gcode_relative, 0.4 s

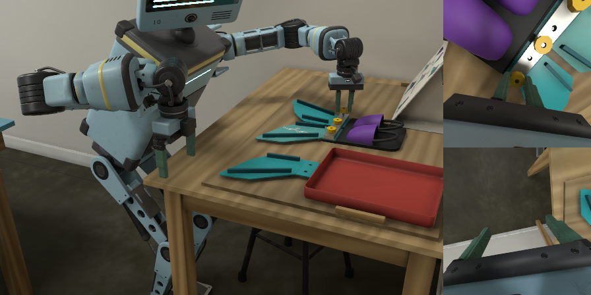R 385 -458 169, 0 0 -100, 0 100 0, 110. L 587 280 66, 1 -1 -100, -92 -40 0, 28. Base. Camera 963 -1298 703, -43 79 -44, 88 47 -3

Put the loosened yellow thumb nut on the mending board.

T2 G91 G1 X0.1 Y0.2 Z2.9 A0.0 B0.0 C-1.4 S0.4
